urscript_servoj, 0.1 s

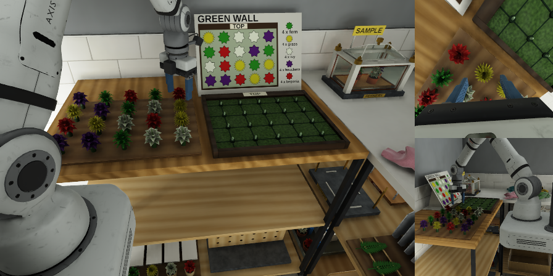R joints 25 35 103 0 42 18, 549 -223 98, 0 0 -100, -68 -74 0, 68. Torso joints 512. Base. Camera -199 -246 499, 78 -7 -62, -8 -100 2
servoj([0.4281, 0.6068, 1.7966, 0.0027, 0.7344, 0.3132])
rq_move(96)
set_torso([0.512])
set_base([0.000, 0.000, 0.0000])

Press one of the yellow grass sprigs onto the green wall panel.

set_base([0.000, 0.000, 0.0002])
